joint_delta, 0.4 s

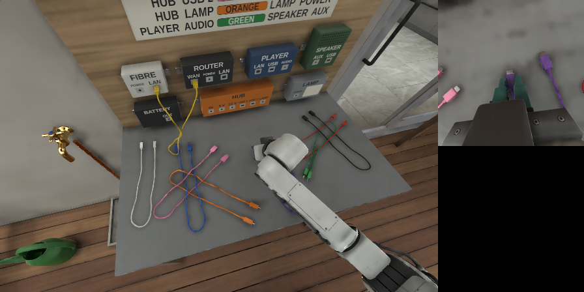R joints 85 28 -110 113 7 -75 36, 815 -54 28, 54 -3 -84, -5 -100 0, 16. Torso joints 494. Base. Head -14 57. Camera 510 178 602, 53 -13 -84, -24 -97 0

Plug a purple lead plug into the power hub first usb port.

R385556629562575400514484 B500500500
